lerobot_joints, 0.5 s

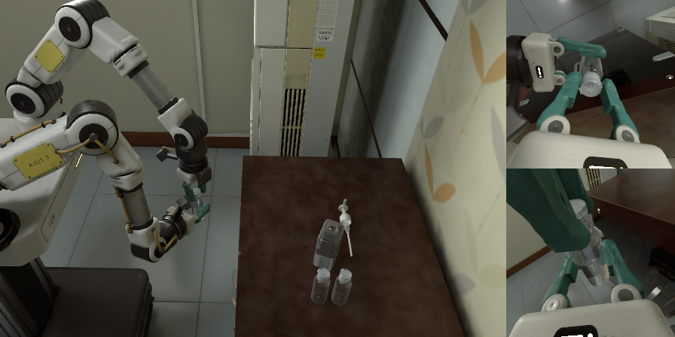R joints -27 64 -16 114 -42 -85 -168, 462 38 6, 49 85 -21, 87 -50 0, 28. L joints -10 36 12 101 -10 44 -10, 461 33 66, 0 0 -100, 61 80 -1, 23. Torso joints 593. Camera 605 -730 870, 0 73 -69, 100 1 1
{"right_j1.pos": -26.7, "right_j2.pos": 64.2, "right_j3.pos": -15.6, "right_j4.pos": 114.1, "right_j5.pos": -41.7, "right_j6.pos": -85.0, "right_j7.pos": -167.7, "right_grip.pos": 39, "left_j1.pos": -9.7, "left_j2.pos": 35.9, "left_j3.pos": 12.5, "left_j4.pos": 101.2, "left_j5.pos": -10.2, "left_j6.pos": 44.0, "left_j7.pos": -10.1, "left_grip.pos": 32, "t1.pos": 593.4}

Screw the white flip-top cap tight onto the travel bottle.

{"right_j1.pos": -26.7, "right_j2.pos": 64.2, "right_j3.pos": -15.6, "right_j4.pos": 114.1, "right_j5.pos": -41.7, "right_j6.pos": -85.1, "right_j7.pos": -167.7, "right_grip.pos": 31, "left_j1.pos": 1.2, "left_j2.pos": 38.4, "left_j3.pos": 26.3, "left_j4.pos": 101.2, "left_j5.pos": -22.8, "left_j6.pos": 45.8, "left_j7.pos": -65.6, "left_grip.pos": 19, "t1.pos": 593.4}
